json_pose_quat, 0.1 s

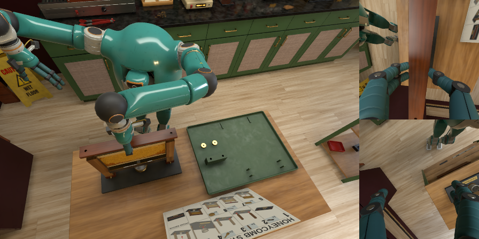R 344 -306 1207, 0 0 -100, 0 100 0, 126, tips 0 -75 146, 12 74 147, -12 74 147. L 508 99 1172, -7 -4 -100, 90 43 -8, 33, tips 0 25 145, 12 -26 147, -12 -26 146. Base. Camera 732 289 1742, -53 -5 -85, -18 98 6
{"right": {"position": [0.344, -0.306, 1.207], "rotation": [0.001, 0.000, -1.000, -0.001], "gripper": 0.126, "thumb": [0.000, -0.075, 0.146], "index": [0.012, 0.074, 0.147], "middle": [-0.012, 0.074, 0.147]}, "left": {"position": [0.508, 0.099, 1.172], "rotation": [0.019, -0.531, -0.846, 0.037], "gripper": 0.033, "thumb": [0.000, 0.025, 0.145], "index": [0.012, -0.026, 0.147], "middle": [-0.012, -0.026, 0.146]}, "base": [0.000, 0.000, 0.000]}

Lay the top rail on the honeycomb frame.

{"left": {"position": [0.508, 0.099, 1.167], "gripper": 0.018, "thumb": [0.000, -0.007, 0.129], "index": [0.012, 0.001, 0.136], "middle": [-0.012, 0.000, 0.137]}}
